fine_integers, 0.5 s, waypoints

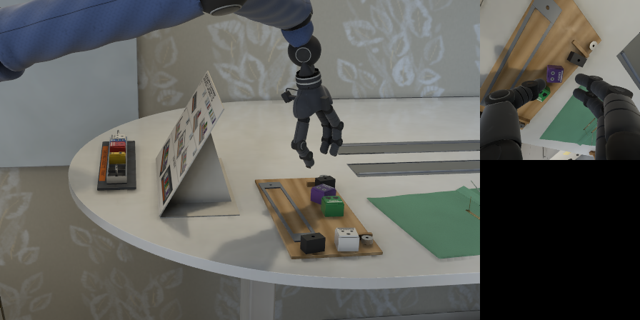R 921 -259 1183, 22 1 -98, 92 34 21, 53, tips 0 -38 176, 15 37 178, -15 37 178. Base. Camera 26 -1664 1728, 41 85 -32, 90 -43 2
92101,-25897,118259,17054,24215,1979,5264,0,-3816,17630,1517,3700,17818,-1517,3694,17818,0,0,0

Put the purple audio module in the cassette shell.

93223,-26907,113701,18630,25034,499,5257,0,-3821,17627,1517,3672,17812,-1517,3666,17812,-5,-5,-8
